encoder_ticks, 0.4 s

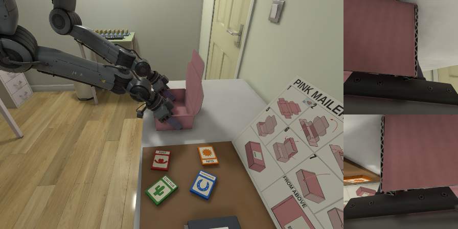R joints -19 -9 -17 82 24 -22 -9, 394 -111 29, 65 -5 -76, 2 100 -5, 24. L joints -20 -7 -16 83 20 -23 -9, 394 115 29, 65 1 -76, 4 100 4, 22. Torso joints 726. Base. Camera 308 -689 495, 9 81 -58, 99 -10 0
1834,1948,1850,2978,2323,1793,1949,24,1826,1965,1862,2994,2275,1783,1943,22,726,0,0,2048

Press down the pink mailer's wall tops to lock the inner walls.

1843,1945,1850,2939,2325,1839,1962,22,1833,1966,1863,2958,2272,1828,1954,22,724,0,0,2048
